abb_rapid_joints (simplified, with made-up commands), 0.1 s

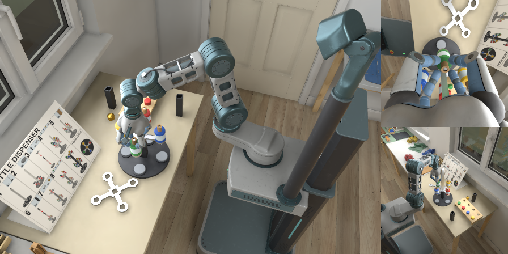R joints 11 -44 8 108 6 60 65, 539 146 234, 8 -1 -100, 79 -61 7, 33, tips 0 -26 157, 26 0 157, 0 26 158, -27 0 157. Torso joints 583. Base. Camera 136 819 1281, 16 -60 -78, -96 -29 2
MoveAbsJ [11.0,-43.5,8.0,108.2,5.7,59.8,64.8], v10, fine, tool0;
g_MoveTo 33.4;
Set_thumb [0.0,-26.1,156.9];
Set_index [26.5,0.0,157.0];
Set_middle [0.0,26.3,157.6];
Set_ring [-26.6,0.0,157.1];
Set_torso [582.7];
Set_base [0.0,0.0,0.0];

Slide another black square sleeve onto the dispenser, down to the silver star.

MoveAbsJ [10.7,-43.3,7.0,107.2,6.1,61.9,64.5], v40, fine, tool0;
Set_thumb [0.0,-26.7,156.7];
Set_index [26.6,0.0,156.9];
Set_middle [0.0,26.0,157.7];
Set_ring [-26.5,0.0,157.2];
Set_base [0.1,0.0,0.0];
